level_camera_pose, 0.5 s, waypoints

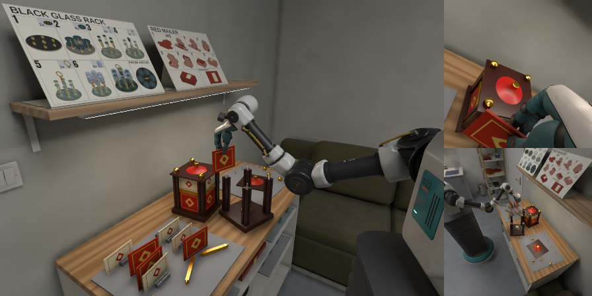R 4 349 964, -1 100 1, -67 -1 74, 0, tips 15 40 124, 24 55 125, 5 54 125, -10 43 56, -22 42 50. Base. Camera 724, 0 33 94, 100 0 0
R501587491499600501433499574000t500500500i500500500m500500500r500500500l500500500 B500500500

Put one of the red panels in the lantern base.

R514583517500600500432500574000t502517493i498491496m500492496l500500501
